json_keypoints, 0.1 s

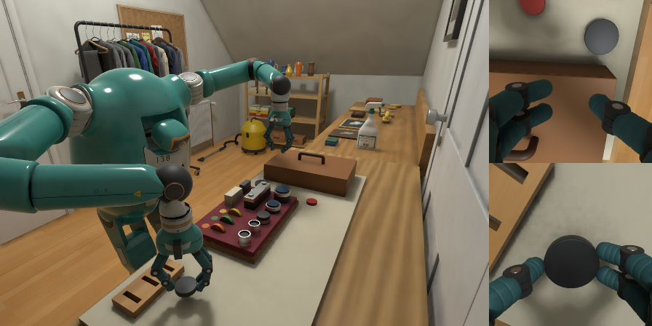R 438 -292 58, 0 0 -100, 78 62 0, 43, tips 0 -31 145, 12 29 147, -12 30 147. L 383 327 166, 0 0 -100, -100 -1 0, 30, tips 0 24 145, 12 -23 147, -12 -23 147. Base. Camera 775 -608 508, -47 80 -37, 87 50 -2
{"right": {"points": [438.7, -292.4, 178.4, 413.6, -312.0, 58.5, 463.2, -272.7, 58.4], "thumb": [0.0, -30.8, 145.4], "index": [11.5, 29.4, 146.5], "middle": [-11.5, 29.9, 146.5]}, "left": {"points": [382.8, 327.2, 285.9, 357.4, 327.2, 166.0, 407.9, 327.6, 165.9], "thumb": [0.0, 24.4, 145.5], "index": [11.5, -23.3, 146.7], "middle": [-11.5, -23.1, 146.6]}, "base": [0.0, 0.0, 0.000]}

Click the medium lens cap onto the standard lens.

{"right": {"points": [442.7, -256.4, 211.4, 424.3, -270.6, 91.5, 460.4, -242.1, 91.4], "thumb": [0.0, -18.8, 142.4], "index": [11.5, 21.4, 144.5], "middle": [-11.5, 20.9, 144.5]}, "left": {"points": [382.5, 327.6, 285.7, 356.9, 327.5, 165.7, 407.6, 327.9, 165.6], "thumb": [0.0, 24.2, 145.4], "index": [11.5, -23.5, 146.6], "middle": [-11.5, -22.5, 146.6]}, "base": [-0.1, 0.2, 0.000]}
